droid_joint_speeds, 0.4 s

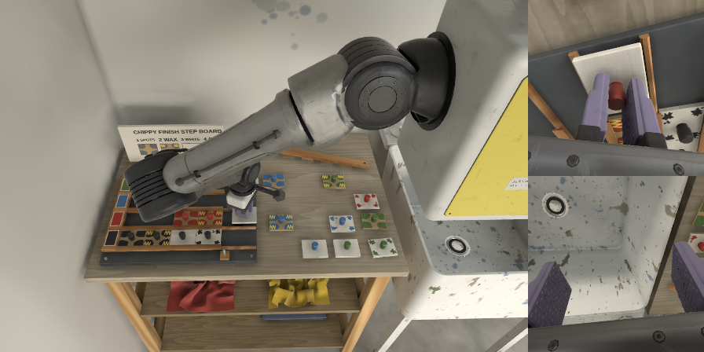R joints -18 23 -20 140 23 -109 22, 222 -185 1028, -2 14 -99, -24 96 13, 94. L joints -13 62 -35 103 44 -57 99, 252 432 876, 0 0 -100, -91 42 0, 16. Torso joints 581. Base. Camera -408 394 1743, 67 -2 -74, -2 -100 0

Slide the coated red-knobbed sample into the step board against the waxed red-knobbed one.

[0.00, 0.00, 0.00, 0.00, 0.00, 0.00, 0.00, 0.00, 0.03, -0.06, -0.02, -0.14, 0.01, 0.06, -0.09, 1.00, 0.000, 0.000, 0.000, 0.000]
